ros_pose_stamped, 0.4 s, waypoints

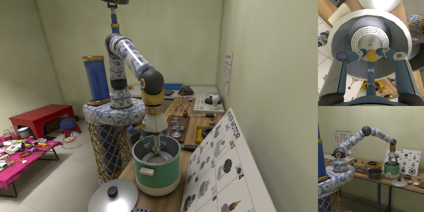R 533 -300 142, -1 1 -100, -64 76 2, 26, tips 0 -20 146, 19 11 146, -18 10 146. Base. Camera 787 -667 467, -50 80 -33, 85 52 -5
pose: {position: {x: 0.5328, y: -0.2997, z: 0.1422}, orientation: {x: 0.343, y: -0.939, z: -0.006, w: 0.005}}
gripper: {position: 0.0256}
thumb: {thumb_x: 0.0000, thumb_y: -0.0197, thumb_z: 0.1458}
index: {index_x: 0.0189, index_y: 0.0111, index_z: 0.1455}
middle: {middle_x: -0.0180, middle_y: 0.0104, middle_z: 0.1456}
base: {forward: 0.0000, left: 0.0000, turn_left: 0.000}

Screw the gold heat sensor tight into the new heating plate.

pose: {position: {x: 0.5341, y: -0.3010, z: 0.1038}, orientation: {x: 0.338, y: -0.941, z: -0.003, w: 0.005}}
gripper: {position: 0.0107}
thumb: {thumb_x: 0.0000, thumb_y: -0.0101, thumb_z: 0.1417}
index: {index_x: 0.0080, index_y: 0.0049, index_z: 0.1405}
middle: {middle_x: -0.0059, middle_y: 0.0036, middle_z: 0.1400}
base: {forward: 0.0004, left: 0.0001, turn_left: -0.001}
